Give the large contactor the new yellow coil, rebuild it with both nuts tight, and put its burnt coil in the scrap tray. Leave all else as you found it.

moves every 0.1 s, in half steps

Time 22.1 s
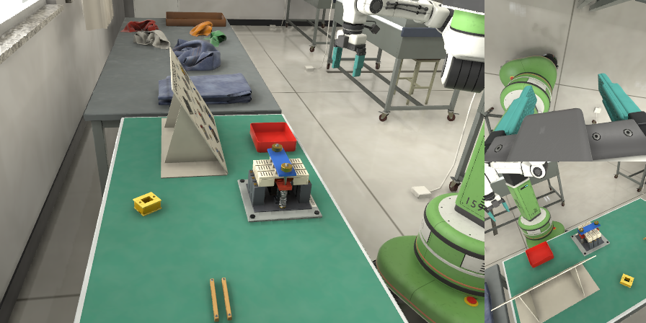C529 R595611610500600500450500586094e680565615

hold
R500496500
R500488500e500488500
R500476500e500476500
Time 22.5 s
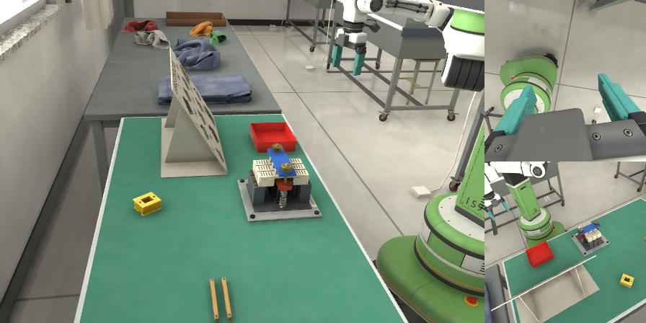C529 R595609610500600500450500586094e680564615

R500464500e500464500
R500454500e500458500
R500446500e500452500
R500448500e500452500
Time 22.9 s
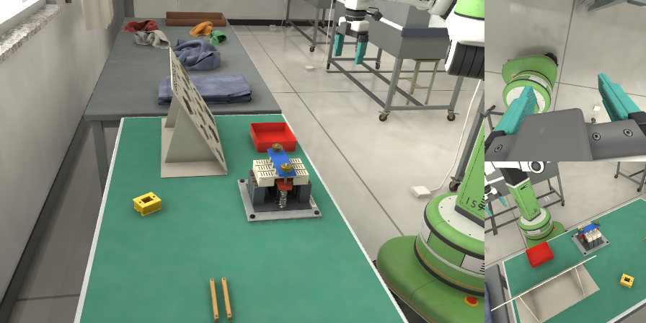C529 R595599610500600500450500586094e680555615

R500452500e500452500
R500456500e500454500
R500456500e500456500
R500456500e500458500
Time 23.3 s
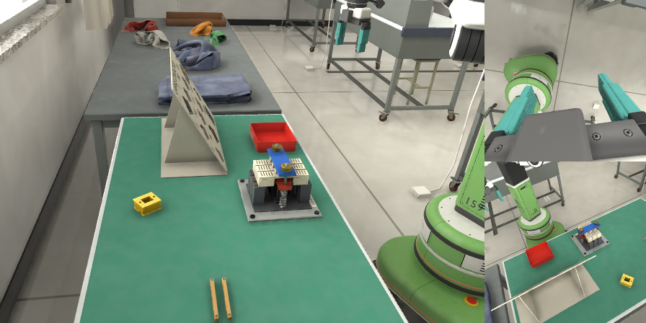C529 R595589610500600500450500586094e679545615

R500458500e500458500
R500460500e500458500
R500458500e500458500
R500458500e500460500
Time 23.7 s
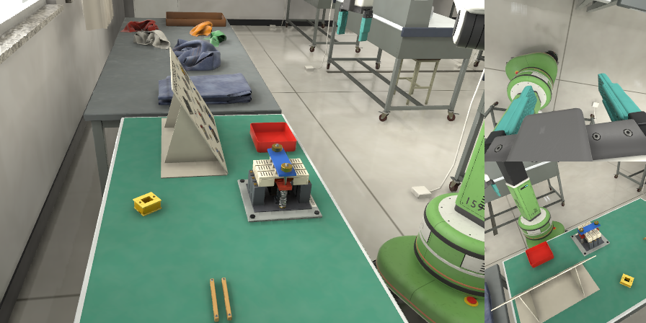C529 R595580610500600500450500586094e679536615

R500460500e500460500
R500460500e500460500
R502460500e500460500
R502458500e500458500
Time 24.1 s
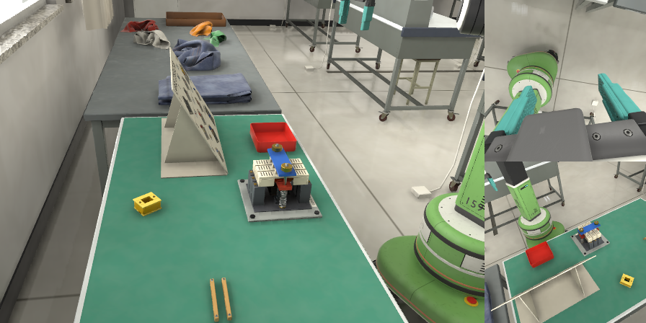C529 R595572610500600500450500586094e679528615

R500458500e500458500
R500466500e500462500
R500476500e500472502
Re502488501
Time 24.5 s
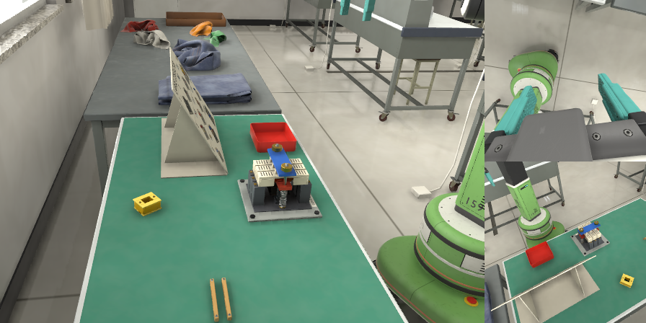C529 R595565610500600500450500586094e680520615

hold
R500500498
hold
hold
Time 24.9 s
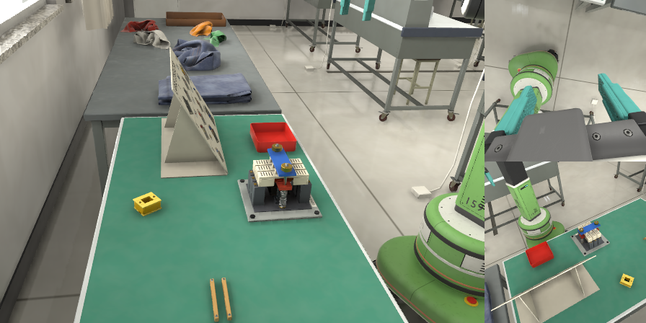C529 R595565610500600500450500586094e680520615

R489504478500500500460
R474510453500500500460
R460516427500502500460
R453518415e437490511
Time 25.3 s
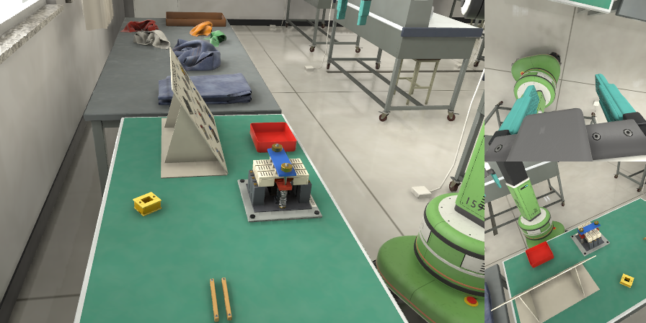C529 R588568598500600500451500587082e673519617

R449520407500500500460e426484509
R448520405500500500461
R448520405
R449522407498502500500
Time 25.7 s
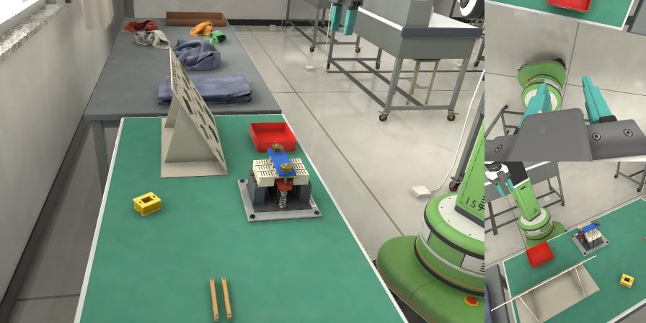C529 R577572578500600500451500587046e656517619

R449520407
R449520407500502500500e396494488
R449520407e397496484
R449520407500502502500e395500476
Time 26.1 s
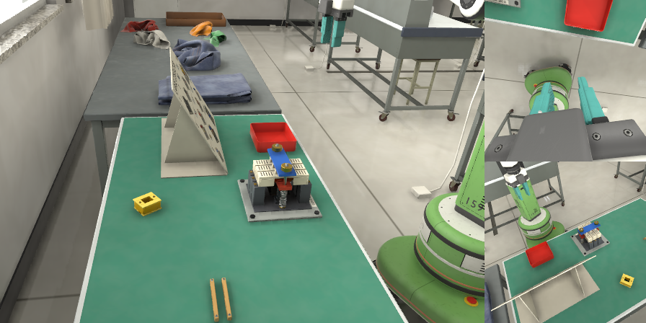C529 R566577559501600500452500588038e633517616

R449520407499502502500e396504467
R448520405e396506461
R449520407e399506454
R449520407500502500500
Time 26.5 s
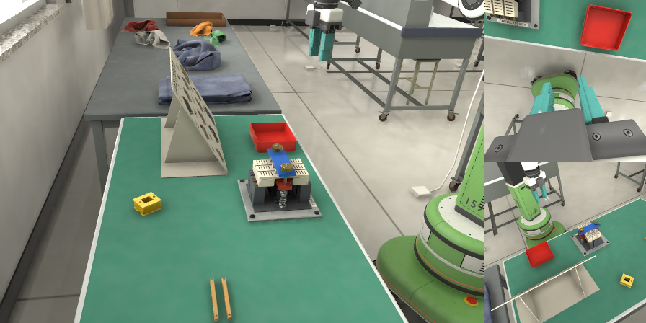C529 R555582539500600500453500588038e611518608

R449520407
R451520407
R451520407499502502500
R449520407e420514425
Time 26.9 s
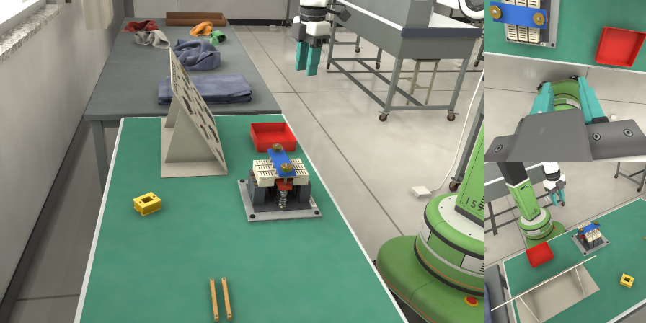C529 R544586519500600500454500589038e591521594

R448520405e426512421
R449520407e434514421
R452518413498502500500e443516423
R457516424e452514427
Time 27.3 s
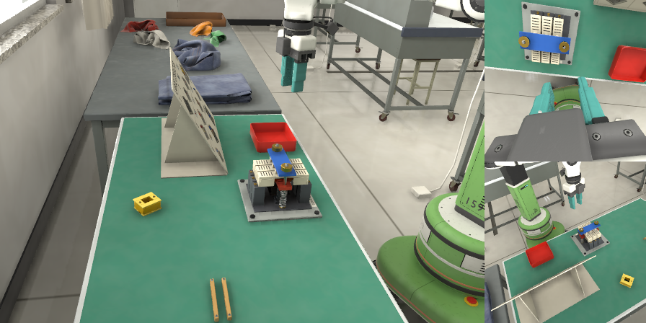C529 R534590500501600500455500589038e576524577

R468512442
R479508462500500502500
R489504482
hold
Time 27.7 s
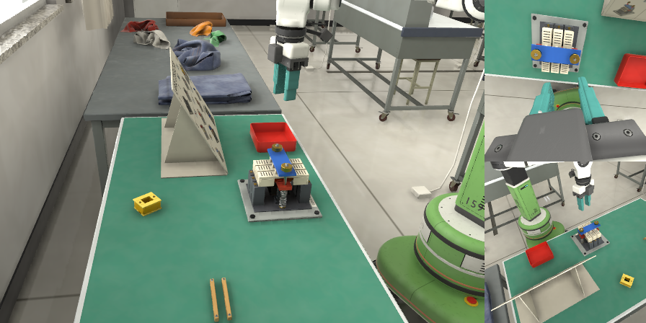C529 R530592492500600500455500590038e570525568

hold
hold
hold
R500508502500524500500
R499520506500550500500
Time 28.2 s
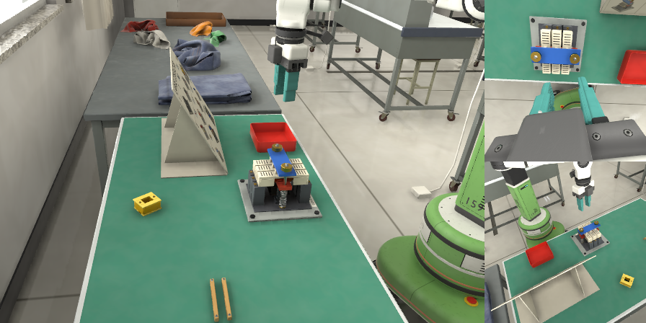C529 R530594493500600500466500594038e570526568

R500532510500574500500e501516506
R499538513500588500500e505514511
R499540513498596500500e505518511
R499540513500598500500e505522511
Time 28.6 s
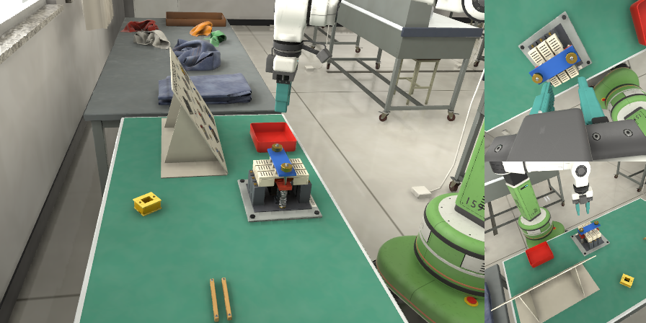C529 R529602496500600500530500595038e571530570

R499540513500598500500
R499542513500598500500e502526510
R499544515500594502500
R499548513500588502500
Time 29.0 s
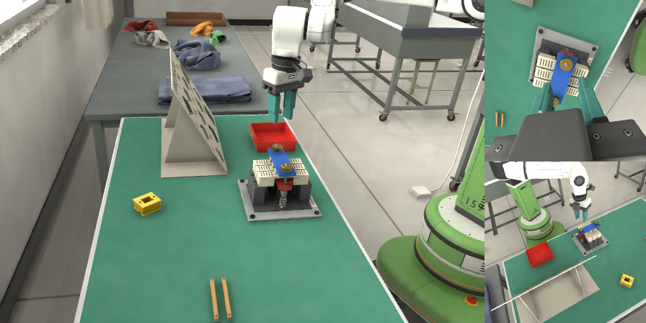C529 R529611498500600500585500553038e572535571

R500558508500570500500e502536501
R499568506500550500500
R501568504500530500500
R500564502498514500500
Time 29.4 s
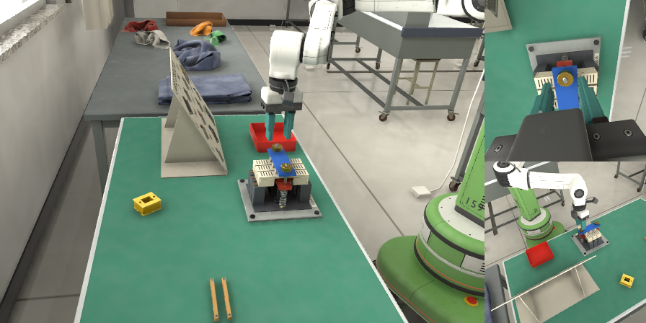C529 R529625499501600500597499523038e572544571

R500550500
R500536500500500502462
R500520500e499506496
hold
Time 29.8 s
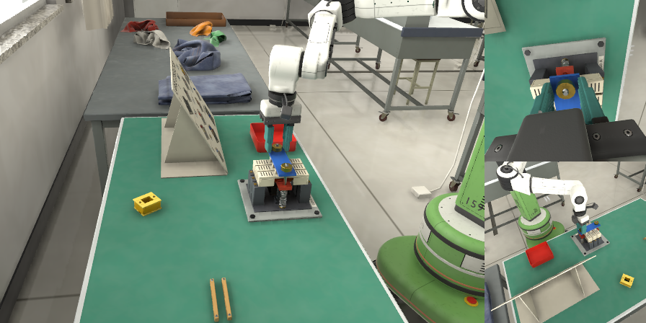C529 R529632499500600500598500522038e573550570

hold
hold
hold
hold
hold
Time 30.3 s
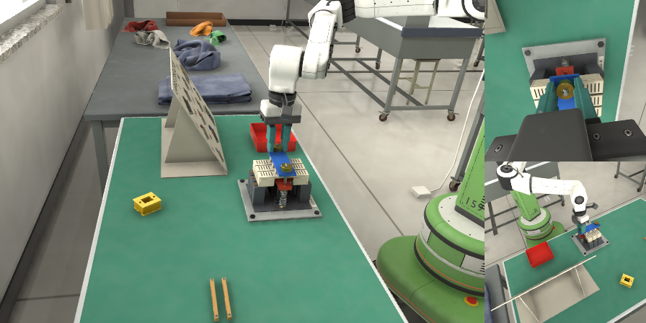C529 R529632499500600500597500522027e572549570

R500498500500454500500
R500498500500408500500e495482497
R500498500500390500500
R500498500500388500500e492478492
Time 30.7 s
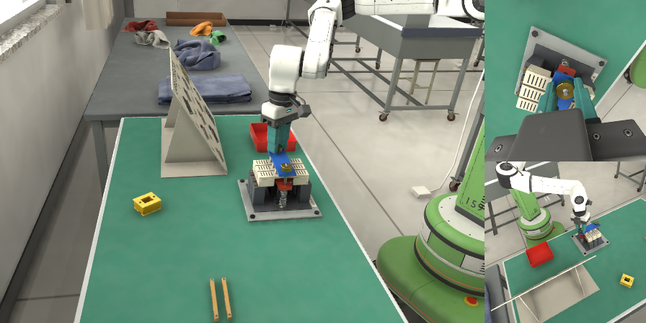C529 R529632499500600500566500575027e572547570

R500498500500388500500
R500498500502388500500e495474495
R500498500502388500500
R500498500502388500500e494480491
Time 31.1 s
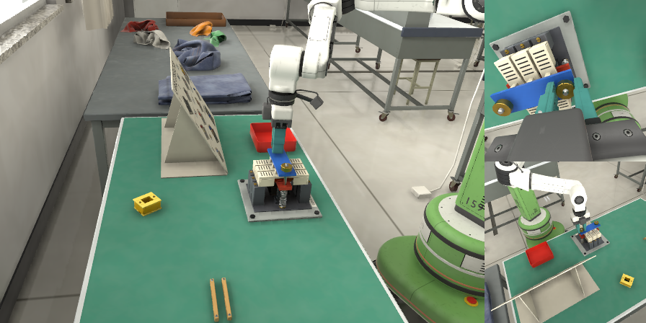C529 R529632499500600500489500599027e571542569

R500498500502388500500
R500498500500388500500e494480491
R500498500500388500500
R500498500500388500500e497484495
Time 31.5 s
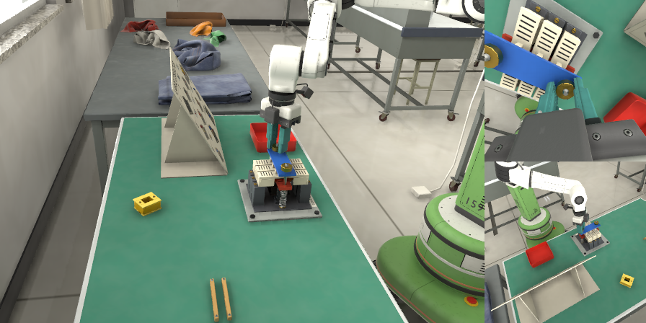C529 R529632500500600500420500560027e570539568

R500498500500388500500
R500498500500388500500e496482493
R500498500500388502500
R500498500500388502500
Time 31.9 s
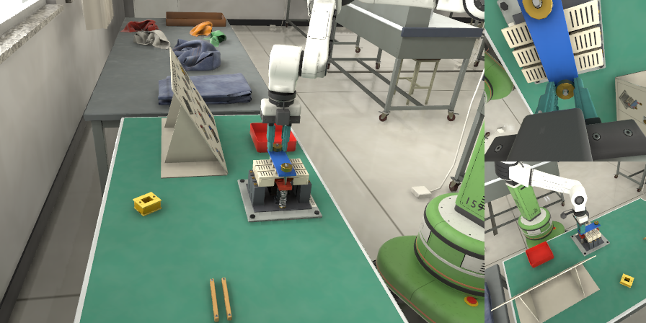C529 R529632500500600500402500481027e569536566

R500498500500388500500e497488495
R500498500500388500500
R500498500500388502500e497488497
R500498500500388502500
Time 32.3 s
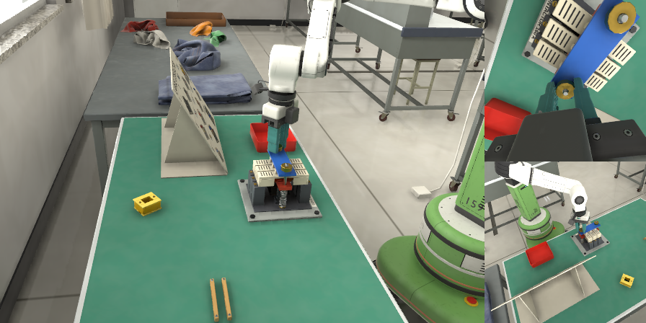C529 R529632500500600500447500415027e569534565

R500498500500386500500
R500498500500388500500
R500498500500388500500e499482494
R500498500500388500500
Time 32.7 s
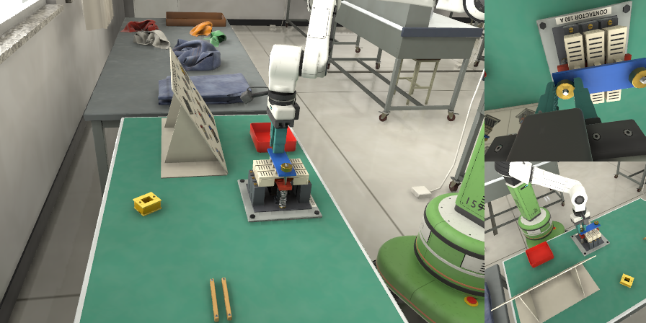C529 R529632499500600500527500404027e568532564

R500498500500388500500e499486496
R500498500500396500515
R500498500500434500508
R500498500500474500500
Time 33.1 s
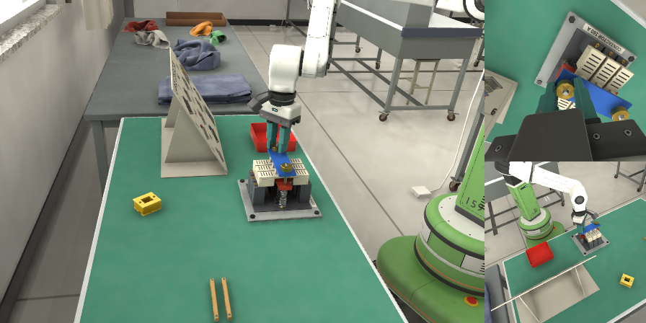C529 R529632499500600500576500436027e568530564

hold
hold
hold
R500500502500508500500
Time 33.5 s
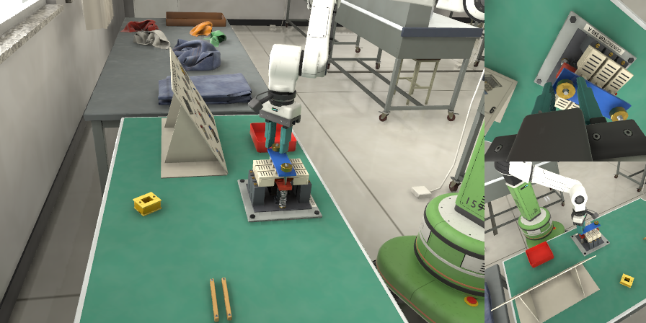C529 R529632499500600500577500436035e568530564

R500500502500546500500e500500500
R502500500500588500500
R502500500500608500500e500504502
R500500500500612500500
